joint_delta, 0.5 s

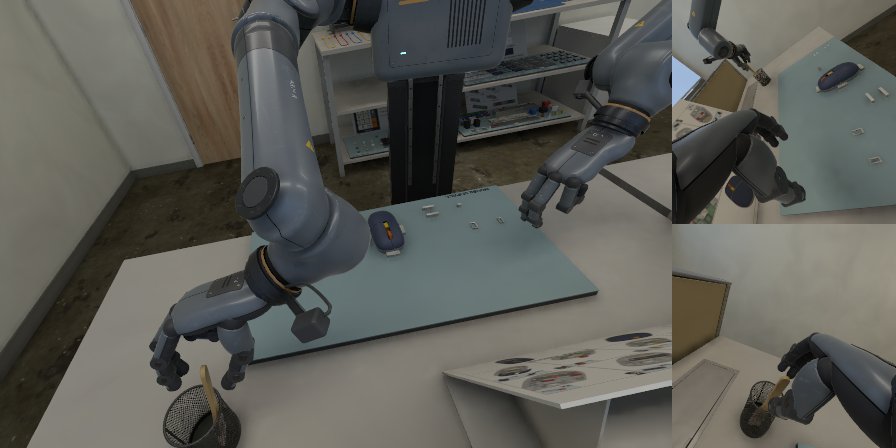R joints 90 33 -119 37 -111 75 -56, 752 -354 915, 30 -31 -90, 4 -94 33, 40, tips 17 18 123, 26 75 125, 6 75 125, -13 40 66. L joints 87 86 -114 136 64 -20 17, 450 140 885, 0 0 -100, -49 87 0, 70, tips 17 -4 124, 28 -90 125, 6 -90 124, -13 -40 67. Torso joints 639. Base. Camera 914 -142 1259, -76 -14 -63, -7 99 -14

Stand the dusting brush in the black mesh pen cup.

R549533499565505531503501t500500500i500500500m500500500r500500501 L500501500501499500501500t500500500i500500500m500499501r500500500 B500500500
